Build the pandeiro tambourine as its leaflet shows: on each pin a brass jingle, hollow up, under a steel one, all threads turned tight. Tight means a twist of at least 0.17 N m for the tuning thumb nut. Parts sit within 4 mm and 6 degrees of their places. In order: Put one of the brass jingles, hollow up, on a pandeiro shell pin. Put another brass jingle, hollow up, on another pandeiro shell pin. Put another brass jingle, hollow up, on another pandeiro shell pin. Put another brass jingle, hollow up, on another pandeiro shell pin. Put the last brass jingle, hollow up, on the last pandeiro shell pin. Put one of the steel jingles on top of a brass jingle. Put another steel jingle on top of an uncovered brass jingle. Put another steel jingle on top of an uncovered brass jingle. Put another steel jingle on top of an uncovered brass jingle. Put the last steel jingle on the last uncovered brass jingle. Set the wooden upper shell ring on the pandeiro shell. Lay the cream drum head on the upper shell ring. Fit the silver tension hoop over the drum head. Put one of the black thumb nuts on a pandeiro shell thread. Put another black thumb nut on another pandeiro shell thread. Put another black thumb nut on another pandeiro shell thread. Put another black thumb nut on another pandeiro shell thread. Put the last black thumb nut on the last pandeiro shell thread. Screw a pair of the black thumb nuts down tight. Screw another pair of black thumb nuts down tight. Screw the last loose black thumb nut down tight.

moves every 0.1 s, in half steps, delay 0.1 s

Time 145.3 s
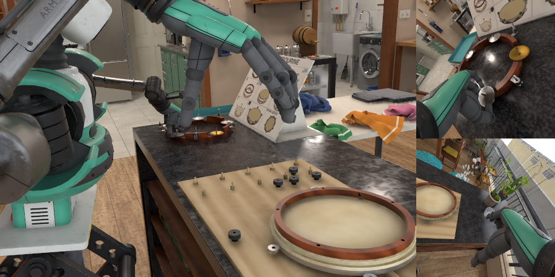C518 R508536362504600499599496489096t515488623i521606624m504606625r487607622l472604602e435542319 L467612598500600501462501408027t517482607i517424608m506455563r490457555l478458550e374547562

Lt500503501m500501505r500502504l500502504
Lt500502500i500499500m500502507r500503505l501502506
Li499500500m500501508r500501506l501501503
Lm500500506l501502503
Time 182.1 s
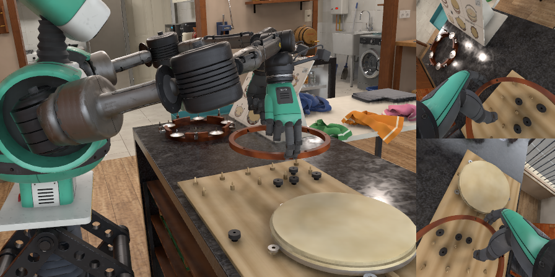C518 R542581474497592540506540409075t515502625i524593625m507592625r490540567l478539560e499530405 L539581521503592461507460408075t515498624i524408625m506408625r490460566l478461560e466532560

B494558519
B494560519
B494562520
Ri498487500 B494562521
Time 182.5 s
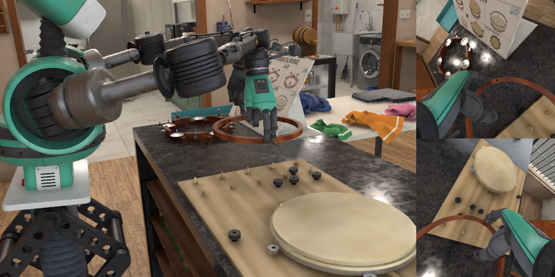C518 R532581505495592540511540409075t515502625i524593625m507592625r490540567l478539560e494530434 L527581552505592461512460409075t515498624i524408626m506408625r490460566l478461560e452532587

Rm499495500 B494562521
Lm499506500 B494561520
Li499512500 B494560519
B494558519
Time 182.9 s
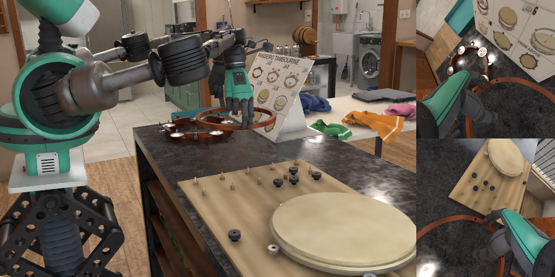C518 R521581538493592539517540410075t515502625i523592625m506592625r490540567l478539560e487530465 L512581585508592461518460410075t515498624i524408626m506408625r490460566l478461560e436532614

Lm500506500 B494555518
Ri500487501m501495500 B495551517
B496547515
B496543514
